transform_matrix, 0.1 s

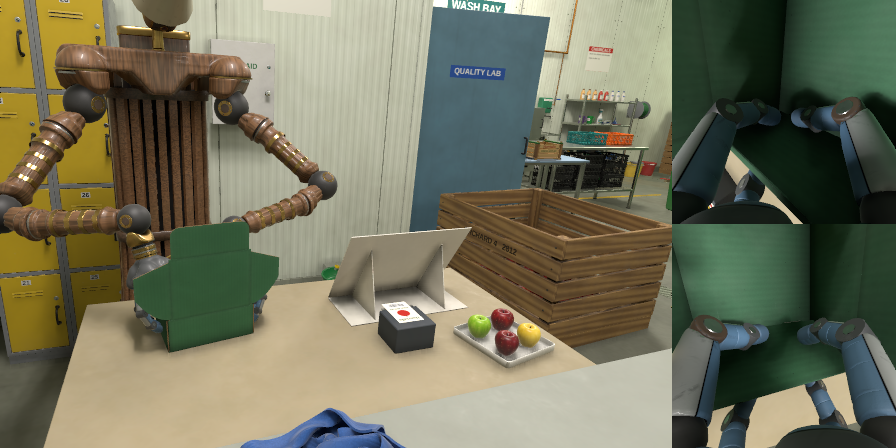R 682 -71 54, 32 21 -93, 73 -67 10, 57, tips 0 -39 177, 36 0 177, 0 38 177, -37 0 177. L 692 149 30, 68 -1 -73, -44 -81 -40, 14, tips 0 26 175, 23 4 175, -1 -7 176, -15 2 173. Base. Camera 1842 -153 682, -86 42 -29, 42 91 5
right matrix: 0.601 0.734 0.315 0.682 0.710 -0.672 0.210 -0.071 0.366 0.097 -0.925 0.054; gripper: 0.057; thumb: 0.000 -0.039 0.177; index: 0.036 0.000 0.177; middle: 0.000 0.038 0.177; ring: -0.037 0.000 0.177
left matrix: 0.589 -0.438 0.679 0.692 -0.593 -0.805 -0.005 0.149 0.549 -0.400 -0.734 0.030; gripper: 0.014; thumb: 0.000 0.026 0.175; index: 0.023 0.004 0.175; middle: -0.001 -0.007 0.176; ring: -0.015 0.002 0.173
base: 0.000 0.000 0.000

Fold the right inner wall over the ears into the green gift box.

right matrix: 0.565 0.696 0.443 0.692 0.701 -0.688 0.186 -0.070 0.435 0.206 -0.877 0.046; gripper: 0.049; thumb: 0.000 -0.034 0.176; index: 0.031 0.000 0.175; middle: 0.000 0.033 0.175; ring: -0.032 0.000 0.175
left matrix: 0.587 -0.438 0.681 0.692 -0.593 -0.805 -0.006 0.149 0.551 -0.400 -0.733 0.028; gripper: 0.000; thumb: 0.000 0.026 0.174; index: 0.019 0.000 0.173; middle: 0.000 0.003 0.170; ring: -0.012 0.000 0.172
